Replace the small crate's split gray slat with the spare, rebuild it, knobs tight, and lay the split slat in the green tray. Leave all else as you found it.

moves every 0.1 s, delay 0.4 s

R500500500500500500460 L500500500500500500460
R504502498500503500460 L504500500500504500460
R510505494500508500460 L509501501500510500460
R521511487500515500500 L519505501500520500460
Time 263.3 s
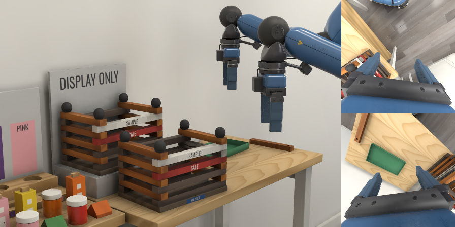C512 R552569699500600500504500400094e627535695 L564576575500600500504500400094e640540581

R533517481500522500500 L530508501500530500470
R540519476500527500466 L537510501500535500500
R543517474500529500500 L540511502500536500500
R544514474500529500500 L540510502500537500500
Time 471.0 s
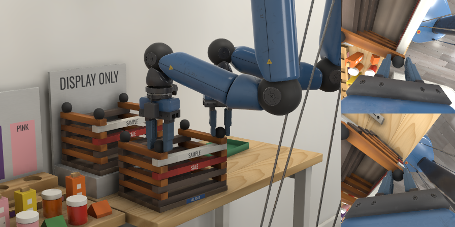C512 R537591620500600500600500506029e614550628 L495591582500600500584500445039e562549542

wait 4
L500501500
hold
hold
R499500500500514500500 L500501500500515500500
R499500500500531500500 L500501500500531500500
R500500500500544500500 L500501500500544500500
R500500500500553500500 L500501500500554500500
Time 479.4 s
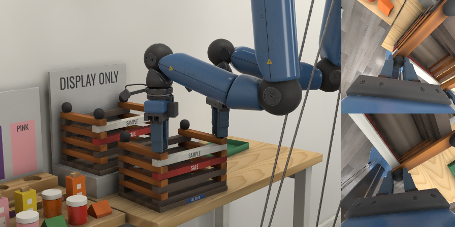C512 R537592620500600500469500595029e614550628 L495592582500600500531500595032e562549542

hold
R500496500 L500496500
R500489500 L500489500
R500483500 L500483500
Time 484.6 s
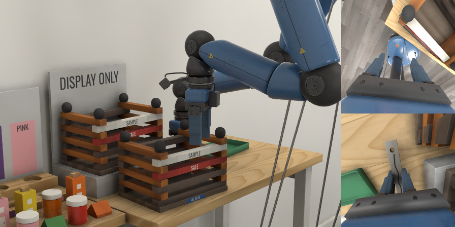C512 R513624675500600500426500433023e583540645 L520584572500600500532500595070e581541524

R528500543501535499500
R527499541501534499500
R525499538500534500500
R521500532500533500500
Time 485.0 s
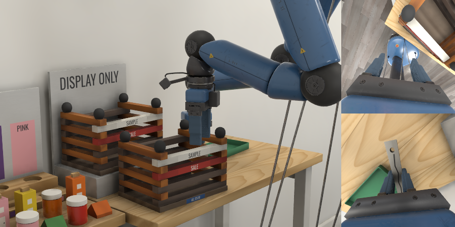C512 R525622692500600499403500476023e589541650 L520584573500600500532500595070e581541524

R517500525501530500500
R512499518501523500500
R507499511500515500500
R503499505500508500500
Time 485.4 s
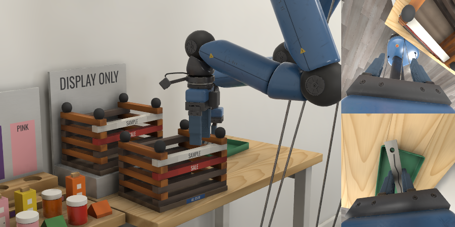C512 R536622710500600499404500529023e592540658 L520584572500600500532500595070e581541524

R501500501
hold
hold
hold
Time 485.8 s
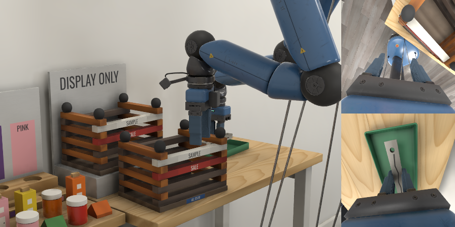C512 R542622719500600500421500561023e593538662 L520584573500600500532500595070e581541524

R500507500
R500515500
R499518501
R499517501
R500512500
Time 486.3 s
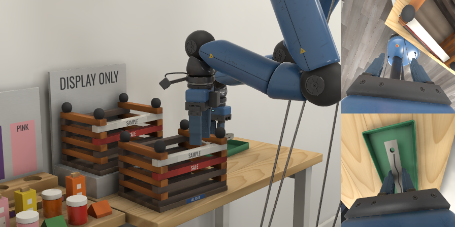C512 R542622719500600500422500563023e593538662 L520584572500600500532500595070e581541524

R500505500
R500502500
R500501500500501500523
hold
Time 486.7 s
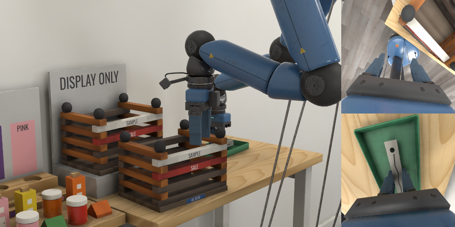C512 R542628719500600499422500562023e590536665 L520584572500600500532500595070e581541524

hold
hold
hold
L500500500
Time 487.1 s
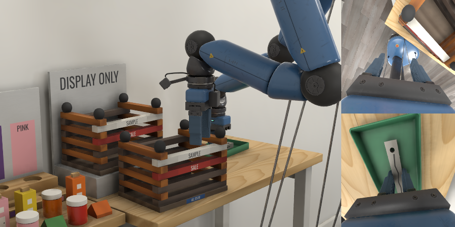C512 R542631719500600500422500563023e589535667 L520584572500600500532500595070e581541524

hold
R500500500
hold
hold
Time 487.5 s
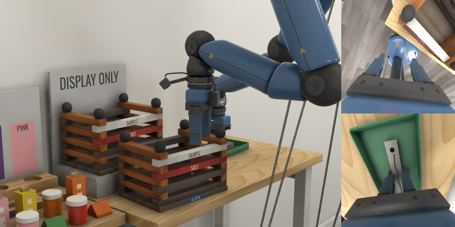C512 R542631719500600500422500563023e589535667 L520584572500600500532500595070e581541524

hold
hold
R500492500500500500524
R501483499
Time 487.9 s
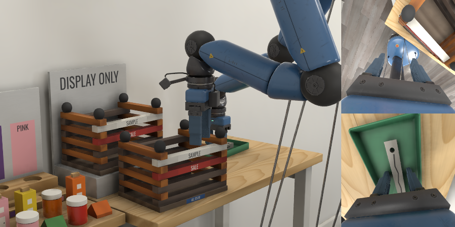C512 R542631719500600500422500563046e589535666 L520584572500600500532500595070e581541524

R505472496
R510462491
R519457484
R527457477
R533455473
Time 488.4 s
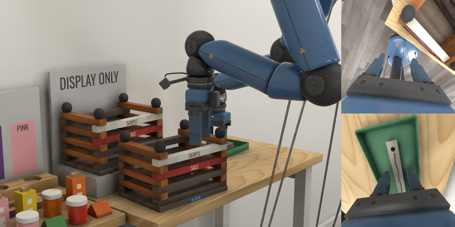C512 R542626719500600500422500563047e591537664 L520584573500600500532500595070e581541524

R537452470
R538454468
R538460467
R535470471
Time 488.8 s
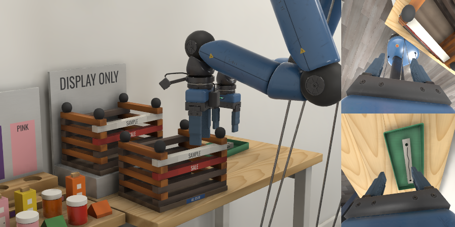C512 R552607711499600500422499563070e602545652 L520584572500600500532500595070e581541524

R529482476
R521491482
R515497488
R509500493
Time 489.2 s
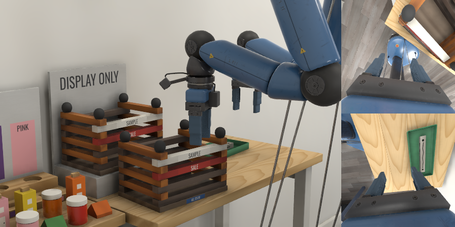C512 R568588698499600500423499563070e615549638 L520584572500600500532500595070e581541524

hold
R501500499
hold
hold
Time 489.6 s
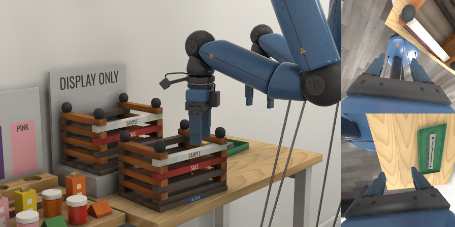C512 R576584690500600500423500563070e622550630 L520584572500600500532500595070e581541524

hold
hold
hold
hold
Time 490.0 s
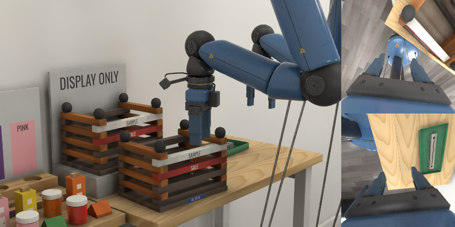C512 R577584690500600500423500563070e622550629 L520584572500600500532500595070e581541524

hold
hold
hold
hold
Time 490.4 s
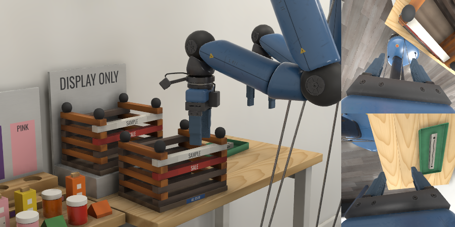C512 R577584690500600500423500563070e622550629 L520584572500600500532500595070e581541524

done
